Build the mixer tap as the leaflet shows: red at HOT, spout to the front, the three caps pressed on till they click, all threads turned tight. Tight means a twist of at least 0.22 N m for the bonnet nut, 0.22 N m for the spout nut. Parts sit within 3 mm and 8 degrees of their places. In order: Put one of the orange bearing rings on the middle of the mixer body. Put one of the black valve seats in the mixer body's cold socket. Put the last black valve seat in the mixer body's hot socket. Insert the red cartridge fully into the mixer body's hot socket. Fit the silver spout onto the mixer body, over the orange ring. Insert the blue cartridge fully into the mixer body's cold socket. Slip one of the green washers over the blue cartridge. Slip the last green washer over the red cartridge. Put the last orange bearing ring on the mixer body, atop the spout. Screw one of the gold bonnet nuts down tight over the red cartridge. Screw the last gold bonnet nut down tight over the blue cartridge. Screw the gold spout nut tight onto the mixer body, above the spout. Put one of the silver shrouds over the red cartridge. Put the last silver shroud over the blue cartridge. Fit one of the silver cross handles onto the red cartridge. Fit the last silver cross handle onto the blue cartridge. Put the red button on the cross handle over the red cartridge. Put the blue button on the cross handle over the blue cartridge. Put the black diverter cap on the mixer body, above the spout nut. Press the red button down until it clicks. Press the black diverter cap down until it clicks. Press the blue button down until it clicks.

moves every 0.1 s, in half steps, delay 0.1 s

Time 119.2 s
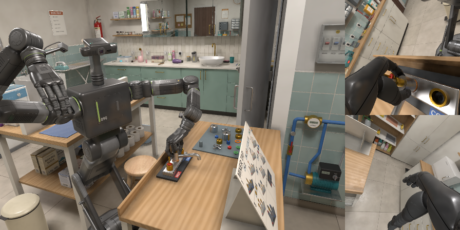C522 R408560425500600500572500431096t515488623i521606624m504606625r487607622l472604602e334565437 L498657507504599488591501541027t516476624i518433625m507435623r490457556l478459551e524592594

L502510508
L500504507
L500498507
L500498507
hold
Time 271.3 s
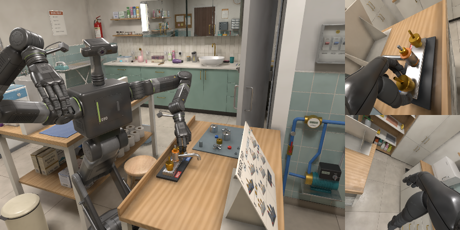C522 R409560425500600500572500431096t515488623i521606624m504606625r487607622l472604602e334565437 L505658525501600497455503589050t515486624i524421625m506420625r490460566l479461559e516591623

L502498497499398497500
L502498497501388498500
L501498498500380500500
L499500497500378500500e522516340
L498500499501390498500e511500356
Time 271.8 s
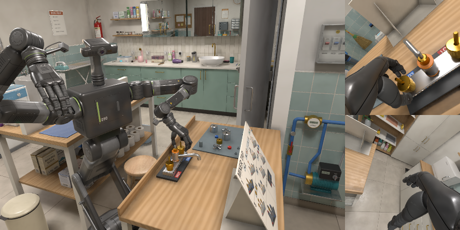C522 R409560425500600500572500431096t515488623i521606624m504606625r487607622l472604602e334565437 L505658525503600498404504527050t515486624i524421625m506420625r490460566l479461559e524595596

L498500499503406499500e500474378
L501498503503436499500e495472421
hold
L501498503503490499500
hold
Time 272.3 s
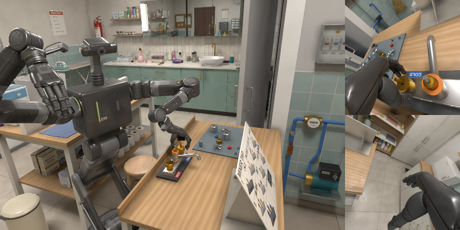C522 R408560424500600500572500431096t515488623i521606624m504606625r487607622l472604602e334565437 L505658524505600501402505481050t515486624i524421625m506420625r490460566l479461559e524591579

hold
L502500501t500497500i500503500m500503500e502490501
L502502501t500491500i500509500m500509500e499486495
Lt500495500i500502500m500502500e499490497
Lt501479496i499510499m500509498r500499498l500500499
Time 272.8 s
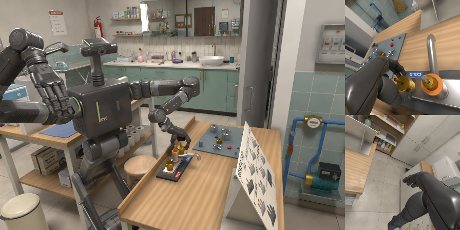C522 R408560424500600500572500431096t515488623i521606624m504606625r487607622l472604602e334565437 L505659524505600501402505482039t515480624i524426625m506426625r490460566l479461559e524589578

Lt500498500i500504500m500503500r500499500l500501500
Lt500503500i500505500m500504500
Lt501484496i499508498m500507498r500500499
Lt503463487i498516495m500515494r500500497l501499498
Lt505452477i497522492m499521491
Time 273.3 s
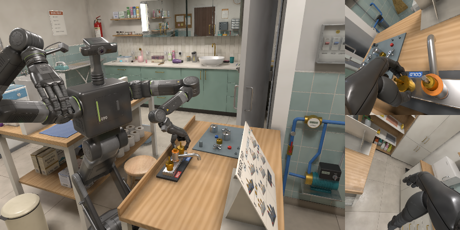C522 R409560424500600500572500431096t515488623i521606624m504606625r487607622l472604602e333565437 L505659524505600501402505482033t516478624i524430625m506429625r490459564l479461559e524589578

L499498502500504500500t505454479i498521493m499520492r500500497l501499497
L501498503500526500500t504456480i498522493m499521492r500500497e502478520
L502500504499554502500t504460483i498521494m500520493l500500498
L502500504499586502500t503465486i498518495m501517494r500500497l500500498
L502500504499606502500t502470490i498514496m501513495l500500498
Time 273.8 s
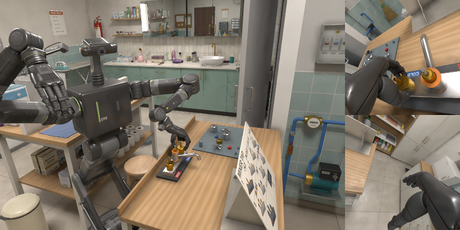C522 R408560424500600500572500431096t515488623i521606624m504606625r487607622l472604602e334565437 L505659524504600500402504520032t516476624i524430625m506429625r490459560l479460555e524586586

L502500504498618499500t501476493i498511498m500511497r500499497l500499498
L502500504498620499500t501480494i498509498m500509497r500499497l500499498
L502500504498614499500t501482496i499508499m500507498l500499498e463502642
L502500504500608500500t500483496r500499498l500499498
L502500501499594502500t500479495i499510498m500509498
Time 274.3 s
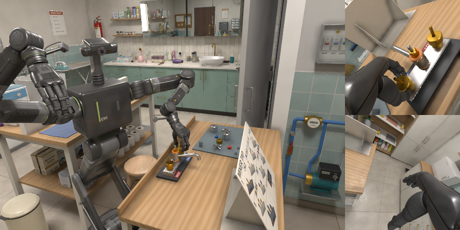C522 R408560425500600500572500431096t515488623i521606624m504606625r487607622l472604602e334565437 L505659525502600497456504590034t516477624i524429626m506428625r490458556l478459551e518586618

L502500501499578502500t500477494i498512497m500511497r500499499
L502500501499566502500t501475493i498513497m500512496
L503500499499562502500
L503500499500560500500t502476493
L503500499498560499500i499512497e503502495
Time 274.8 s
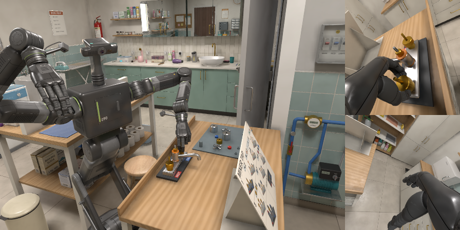C522 R409560425500600500572500431096t515488623i521606624m504606625r487607622l472604602e334565437 L505659525499600496507504600033t516477624i524429625m506428625r490458556l478458551e516584623

L503500499498560499500e506520494
L503500499500562500500e511534485
L503500499500570500500e517536475
L503500499500586500500
L501500498499602502500
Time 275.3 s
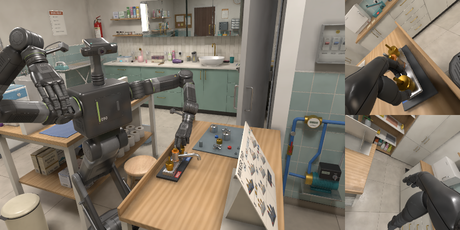C522 R408560425500600500572500431096t515488623i521606624m504606625r487607622l472604602e334565437 L505659525498600497561504579033t516477624i524429625m507428625r490458556l478458551e518590619

L501500498500614500500
L501500498500620500500
L499500497500624500500e524504382
L499500497502624501500
L499500497502624501500
